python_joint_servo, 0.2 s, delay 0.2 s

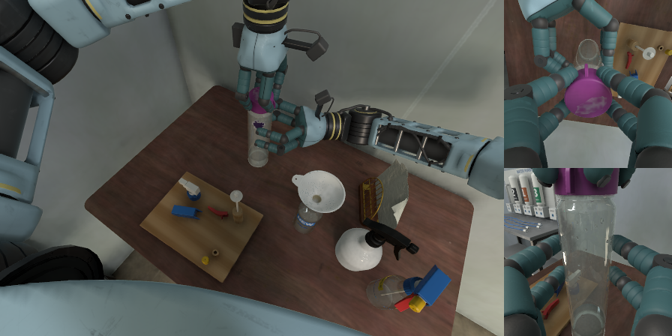R joints 78 24 -109 72 15 60 149, 461 82 237, -27 96 3, 96 28 -1, 41, tips 19 -29 130, 19 27 130, -19 28 130, -19 -29 131. L joints 99 30 -82 96 -80 101 -121, 460 82 317, 0 -1 -100, -99 15 0, 16, tips 20 15 129, 19 -17 130, -19 -22 130, -19 23 131. Torso joints 707. Base. Head 14 58. Camera 122 17 625, 51 13 -85, 24 -97 0
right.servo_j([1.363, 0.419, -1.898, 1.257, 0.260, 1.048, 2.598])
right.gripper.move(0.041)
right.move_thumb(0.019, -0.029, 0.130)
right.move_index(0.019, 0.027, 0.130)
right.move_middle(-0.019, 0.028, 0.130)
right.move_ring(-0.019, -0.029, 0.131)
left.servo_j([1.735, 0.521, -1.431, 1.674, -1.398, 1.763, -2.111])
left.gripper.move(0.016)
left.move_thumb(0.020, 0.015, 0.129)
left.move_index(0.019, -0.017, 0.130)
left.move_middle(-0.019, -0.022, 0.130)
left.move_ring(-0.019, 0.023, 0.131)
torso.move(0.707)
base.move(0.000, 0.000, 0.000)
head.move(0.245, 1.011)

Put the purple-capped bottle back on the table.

right.servo_j([1.362, 0.401, -1.901, 1.227, 0.254, 1.084, 2.606])
right.gripper.move(0.048)
right.move_thumb(0.019, -0.034, 0.130)
right.move_index(0.019, 0.032, 0.130)
right.move_middle(-0.019, 0.032, 0.130)
right.move_ring(-0.019, -0.034, 0.131)
left.servo_j([1.734, 0.524, -1.427, 1.677, -1.396, 1.760, -2.135])
left.gripper.move(0.002)
left.move_thumb(0.017, -0.011, 0.115)
left.move_index(0.020, 0.025, 0.100)
left.move_middle(-0.018, 0.024, 0.099)
left.move_ring(-0.018, -0.024, 0.099)
